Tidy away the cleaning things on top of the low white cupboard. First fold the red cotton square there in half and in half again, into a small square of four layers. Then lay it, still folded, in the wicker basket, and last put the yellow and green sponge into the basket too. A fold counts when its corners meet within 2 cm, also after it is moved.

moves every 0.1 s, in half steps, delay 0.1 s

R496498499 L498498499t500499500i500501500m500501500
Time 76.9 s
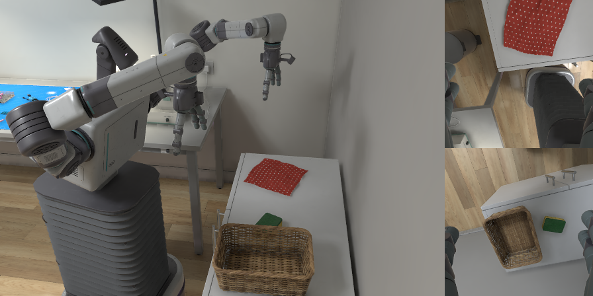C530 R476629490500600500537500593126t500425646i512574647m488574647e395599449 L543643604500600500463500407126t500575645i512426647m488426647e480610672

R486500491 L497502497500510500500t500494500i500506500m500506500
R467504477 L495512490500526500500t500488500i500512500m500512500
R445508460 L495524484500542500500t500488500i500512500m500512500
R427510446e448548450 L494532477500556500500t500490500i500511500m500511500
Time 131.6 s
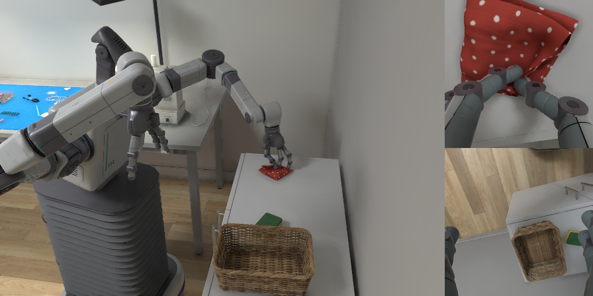C530 R450634470500600500537500593126t500425646i512574647m488574647e373616433 L552726602505600496419507559015t500503644i512496648m488448646e489642679

L501502498513500519500
hold
hold
hold
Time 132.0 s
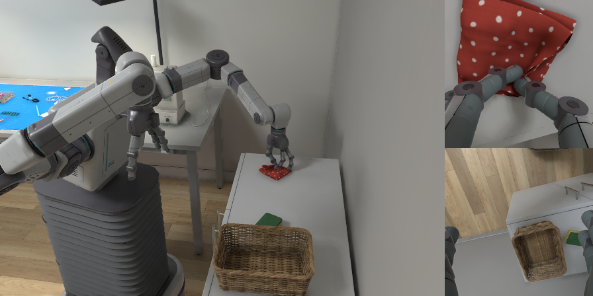C530 R450634470500600500537500593126t500425646i512574647m488574647e373616433 L552726602499600500419499559015t500503644i512496648m488448646e492641674

L494502505493500489500t500522501i500480498m500531501
L492500506484500476500t500528500i500477496m500529500
L489496507480500471500t500530500i500472497
L489492507481502475500t500516500i500485499
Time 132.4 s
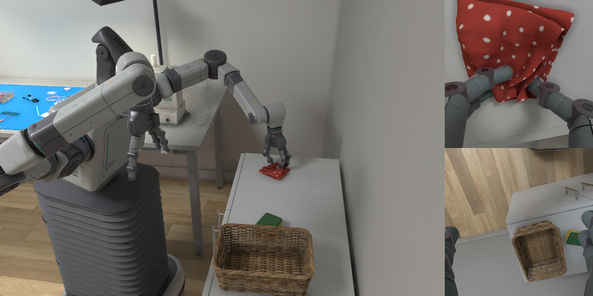C530 R450634470500600500537500593126t500425646i512574647m488574647e373616433 L551726603515598490421518558037t500528644i512474645m488475647e487644682

L492480504494506492500t500506500i500497501m500500499
L497468503510512509500t500493500i500506501m500501499e515478478
L500460500516518517500t500488499i500510500m500503499
L497464501516524517500t500487498i500509499m500505499
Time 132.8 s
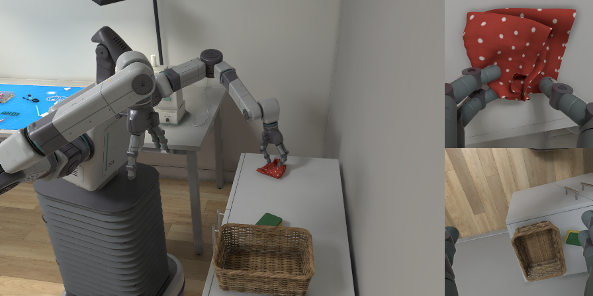C530 R450634470500600500537500593126t500425646i512574647m488574647e374616433 L551720603508600494426510567029t500523644i512478645m488477646e486641682

L497470503514526515500t500502501i500499501m500500501
L497476503511524512500t500503502i500498501
L497486503506516508500m500499501
L497492501i500499501
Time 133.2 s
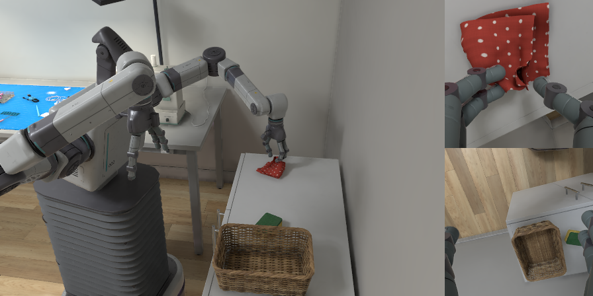C530 R450634470500600500537500593126t500425646i512574647m488574647e373616433 L550716604500600500436500577031t500525645i512478646m488477647e489639678

hold
hold
hold
L501500503508494509500
L506504502517490518500
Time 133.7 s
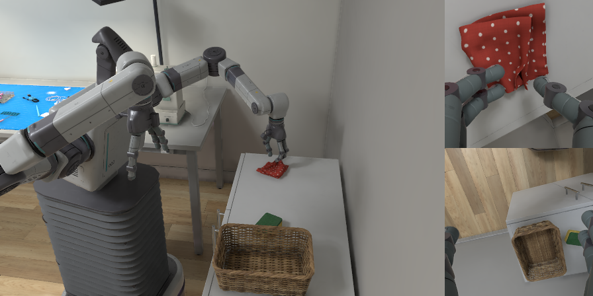C530 R450634471500600500537500593126t500425646i512574647m488574647e373616433 L550716604498600502435497576031t500524645i512477647m488477646e490639676

L506506500523488522500
L504506499523488522500
L504506501521488519500e532494430
L502508501521488519500
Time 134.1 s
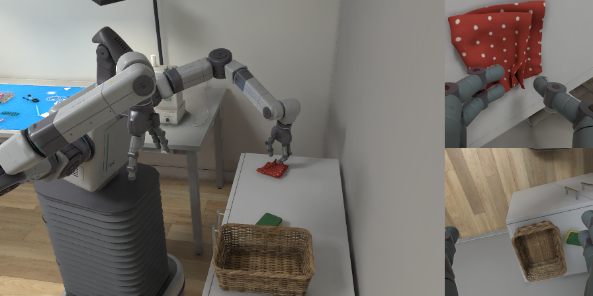C530 R450634470500600500537500593126t500425646i512574647m488574647e373616433 L551718604482597516431475568031t500524645i512477647m488477646e497637663

L502514501523490522500
L503520499523492522500
L501524496519494521500
L501522498516496517500
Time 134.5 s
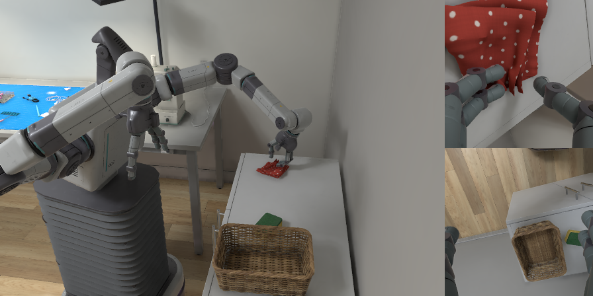C530 R450634470500600500537500593126t500425646i512574647m488574647e373616433 L552722604466589529432455558031t500524645i512477647m488477646e502640649

L498512499
L497502501503500503500
hold
Lm500499500
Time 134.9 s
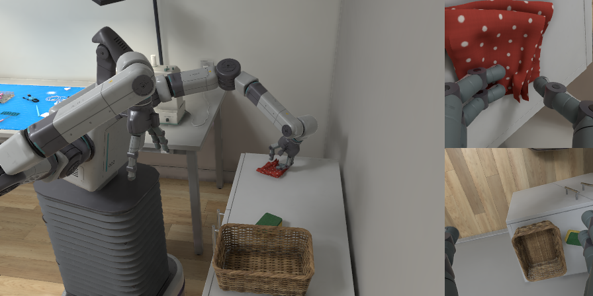C530 R450634470500600500537500593126t500425646i512574647m488574647e373616433 L552724604462586532434450556030t500524645i512478647m488478646e504642645

L497498503499500497500
L493492508497500495500m500498501
L486488512494500492500
L480490517491500489500
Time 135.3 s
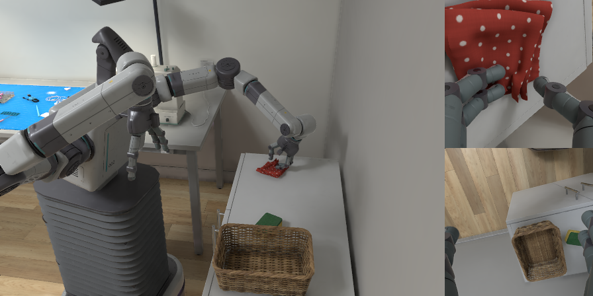C530 R450634470500600500537500593126t500425646i512574647m488574647e373616433 L550723605465589530432454557031t500524645i512477647m488476647e503641649

L475494519489500488500m500501500
L475496519491500489500e484490545
L475498519491500489500e482490545
L476500518489500488500
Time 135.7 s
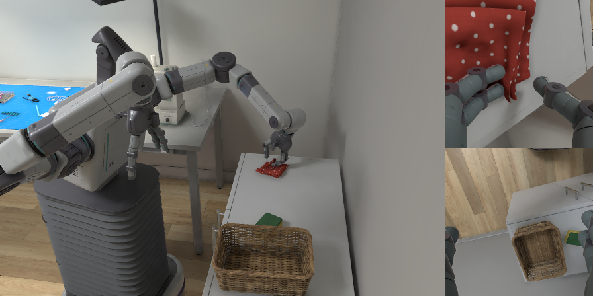C530 R450634470500600500537500593126t500425646i512574647m488574647e373616433 L546723609472593524429463560030t500524645i512477647m488477647e498638661

L476504518489500488500
L480508517491500489500
L484510512492500491500
L489506507
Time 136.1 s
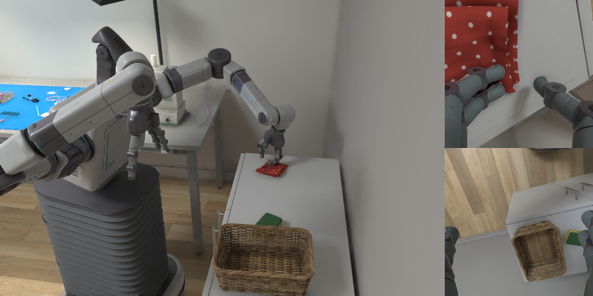C530 R450634470500600500537500593126t500425646i512574647m488574647e373616433 L542725612480596518427473562030t500524645i512477647m488477647e493639671

hold
Lm500499500
L497500501500500500500
L497500501
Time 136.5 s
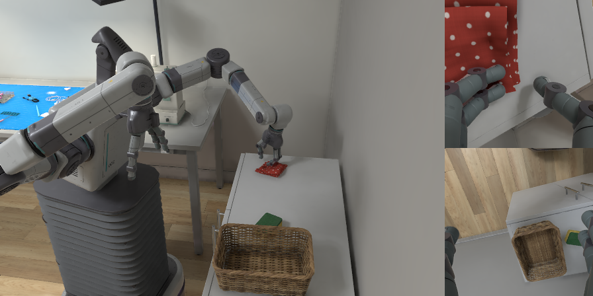C530 R450634470500600500537500593126t500425646i512574647m488574647e373616433 L542725612481597517426474562030t500524645i512478646m488478647e493639672

hold
hold
L497482501497500497500i500498500
L498464499494500494500m500498500
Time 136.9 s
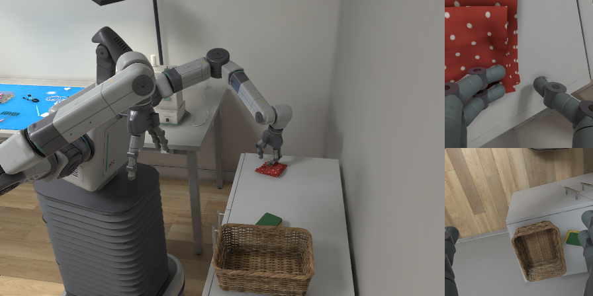C530 R450634470500600500537500593126t500425646i512574647m488574647e373616433 L542723612482597515426476563031t500524645i512477647m488477647e492639673

L505446491491496489500i500499500m500499500
L514440481488494484500e492482506
L528450465488490484500i500501500m500501500
L536470452490488486500
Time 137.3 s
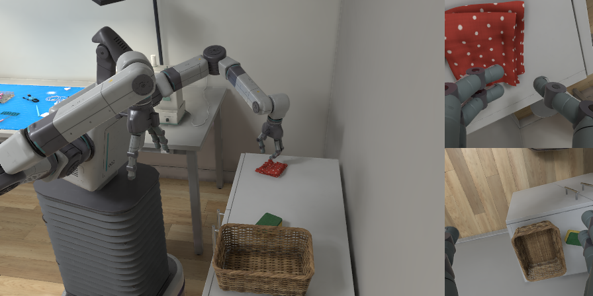C530 R450634471500600500537500593126t500425646i512574647m488574647e373616433 L546713606492599507421489560031t500524645i512477647m488477647e490636676

L542482446491486489500
L544484447491486489500
L535486454493488489500
L525490468494492492500e513490471
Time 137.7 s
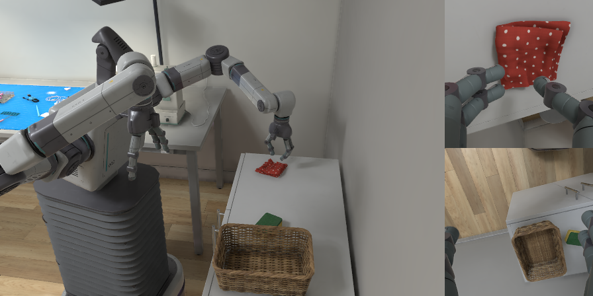C530 R450634470500600500537500593126t500425646i512574647m488574647e373616433 L554711597498600502416497554030t500524645i512477646m488477647e494635669

L512492481e508494482
L504494493499498497500e506498487
hold
hold
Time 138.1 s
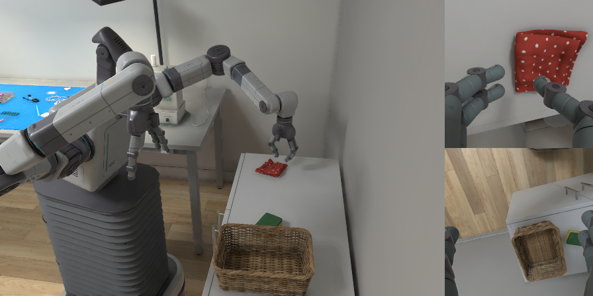C530 R450634470500600500537500593126t500425646i512574647m488574647e373616433 L556710594500600500414500552030t500524645i512477646m488477647e494634667

hold
hold
L494498505500520500500
L489500507500542500500
L486500510500560500500
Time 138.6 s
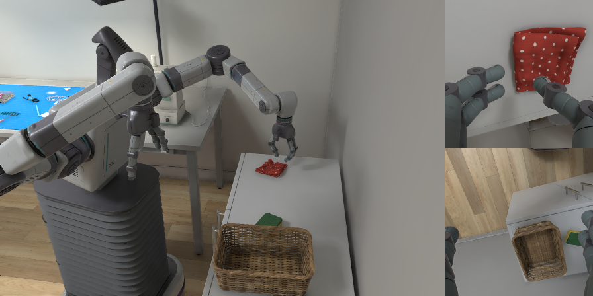C530 R450634470500600500537500593126t500425646i512574647m488574647e373616433 L555711595500600500423500564030t500524645i512477646m488477647e494635668

L486500510500570500500e498504506
L484498510498576499500e495500509
L484498510498578499500
L484500512500578500500
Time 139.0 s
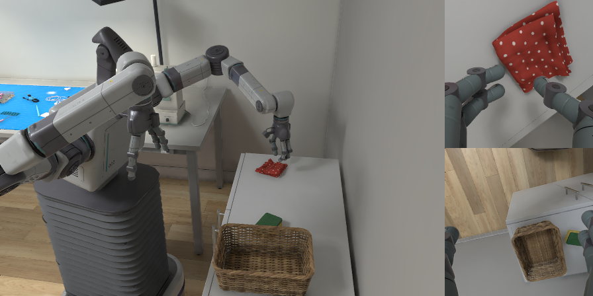C530 R450634470500600500537500593126t500425646i512574647m488574647e373616433 L552711597500600500473500596030t500524645i512477646m488477647e492636672

L484502512500580500500
L484502510500580500500e495506511
L484500512500580500500e495504509
L484500512500580500500e495504509
